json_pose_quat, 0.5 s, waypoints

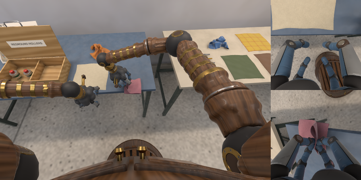R 622 24 41, -1 -44 -90, 71 63 -32, 5, tips 0 -14 174, 10 3 173, -1 11 173, -11 -5 174. L 502 277 59, 34 0 -94, 66 -71 24, 70, tips 0 45 179, 45 0 179, 0 -45 179, -44 0 179. Base. Camera 105 -1 794, 51 -4 -86, -7 -100 0
{"right": {"position": [0.622, 0.024, 0.041], "rotation": [0.084, 0.375, 0.899, -0.212], "gripper": 0.005, "thumb": [0.000, -0.014, 0.174], "index": [0.010, 0.003, 0.173], "middle": [-0.001, 0.011, 0.173], "ring": [-0.011, -0.005, 0.174]}, "left": {"position": [0.502, 0.277, 0.059], "rotation": [0.067, 0.912, 0.374, 0.157], "gripper": 0.070, "thumb": [0.000, 0.045, 0.179], "index": [0.045, 0.000, 0.179], "middle": [0.000, -0.045, 0.179], "ring": [-0.044, 0.000, 0.179]}, "base": [0.000, 0.000, 0.000]}

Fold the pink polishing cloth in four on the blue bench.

{"right": {"position": [0.623, 0.031, 0.033], "rotation": [0.092, 0.374, 0.895, -0.224], "gripper": 0.000, "thumb": [0.000, -0.001, 0.166], "index": [-0.008, 0.000, 0.160], "middle": [0.000, -0.008, 0.160], "ring": [0.009, 0.000, 0.160]}}
